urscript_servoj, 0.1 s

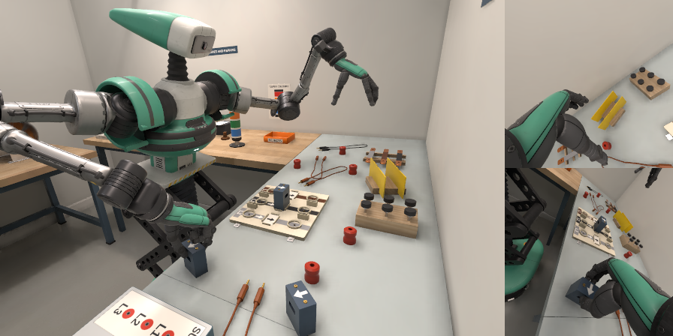R joints 48 107 -57 122 131 -50 -72, 352 -332 856, -2 1 -100, 34 94 0, 24, tips 16 28 124, 23 68 125, 6 68 125, -10 40 63, -21 39 57. L joints 76 42 -28 102 51 -107 30, 565 248 1087, 0 0 -100, -100 0 0, 96, tips 15 12 123, 21 -106 124, 4 -106 125, -13 -107 122, -28 -104 102. Torso joints 201. Base. Camera 718 -676 1216, -47 81 -36, 87 49 -6
servoj([0.8334, 1.8678, -0.9909, 2.1309, 2.2872, -0.8743, -1.2515]) # right
rq_move(191) # right
set_thumb([0.016, 0.028, 0.124]) # right
set_index([0.023, 0.068, 0.125]) # right
set_middle([0.006, 0.068, 0.125]) # right
set_ring([-0.010, 0.040, 0.063]) # right
set_little([-0.021, 0.039, 0.057]) # right
servoj([1.3285, 0.7261, -0.4811, 1.7888, 0.8857, -1.8724, 0.5288]) # left
rq_move(0) # left
set_thumb([0.015, 0.012, 0.123]) # left
set_index([0.021, -0.106, 0.124]) # left
set_middle([0.004, -0.106, 0.125]) # left
set_ring([-0.013, -0.107, 0.122]) # left
set_little([-0.028, -0.104, 0.102]) # left
set_torso([0.201])
set_base([0.000, 0.000, 0.0000])

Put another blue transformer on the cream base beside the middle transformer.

servoj([0.8451, 1.8728, -0.9690, 2.1339, 2.2946, -0.9052, -1.2428]) # right
rq_move(231) # right
set_thumb([0.019, 0.061, 0.110]) # right
set_index([0.021, 0.049, 0.119]) # right
set_middle([0.005, 0.052, 0.118]) # right
set_ring([-0.010, 0.040, 0.061]) # right
set_little([-0.020, 0.040, 0.054]) # right
